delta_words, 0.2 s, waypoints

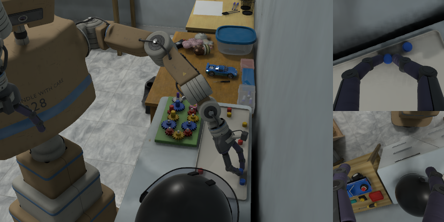R -326 500 545, 0 100 0, 56 0 83, 126, tips 0 -74 146, 0 74 147. L 235 831 790, 46 85 -26, -50 1 -87, 13, tips 0 14 145, 0 -15 146. Base. Camera 856, 0 60 80, 100 0 0

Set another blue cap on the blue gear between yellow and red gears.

R right 0 tipaway 0 L left 22 up 22 away 24 ccw 5 close 13t500492497i500513495 B500500500
